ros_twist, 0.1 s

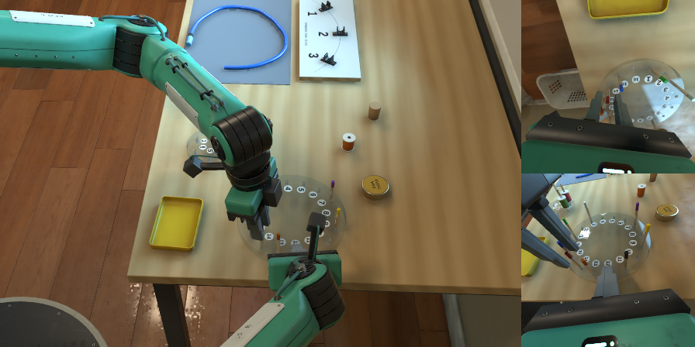R 690 -3 35, 2 79 -61, 100 -2 0, 0. L 630 32 68, 12 -6 -99, 43 90 0, 22. Camera 575 -606 918, 6 67 -74, 100 -9 0

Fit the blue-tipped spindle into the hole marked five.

right_twist: {linear: {x: 0.000, y: 0.000, z: 0.000}, angular: {x: 0.00, y: 0.00, z: 0.00}}
right_gripper: {position: 0.000}
left_twist: {linear: {x: 0.007, y: 0.000, z: 0.092}, angular: {x: 0.00, y: 0.00, z: 0.00}}
left_gripper: {position: 0.022}
